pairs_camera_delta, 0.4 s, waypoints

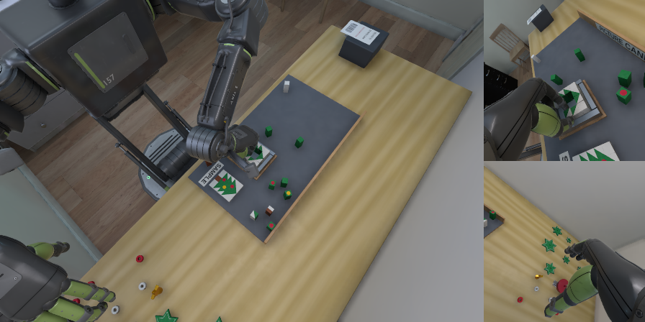R -251 177 368, 4 39 92, 77 58 -28, 96, tips 15 -12 123, 21 106 124, 4 106 125, -13 107 122, -28 104 102. L 13 -16 672, 3 43 90, -63 71 -32, 3, tips 16 -34 124, 16 -61 126, 7 -43 69, -10 -41 61, -21 -40 55. Base. Camera 672, -4 -40 -92

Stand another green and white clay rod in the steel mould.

R: position x=+0 y=+0 z=+0 rotation rx=+0.0 ry=+0.0 rz=+0.0 | L: position x=+0 y=+1 z=+2 rotation rx=+0.0 ry=+0.0 rz=+0.0 grip=+2 thumb thumb_x=+0 thumb_y=+2 thumb_z=+0 index index_x=+0 index_y=-2 index_z=+0 middle middle_x=+0 middle_y=+0 middle_z=+0 ring ring_x=+0 ring_y=+0 ring_z=+0 little little_x=+0 little_y=+0 little_z=+1 | base forward=+0 left=+0 turn_left=+0.0
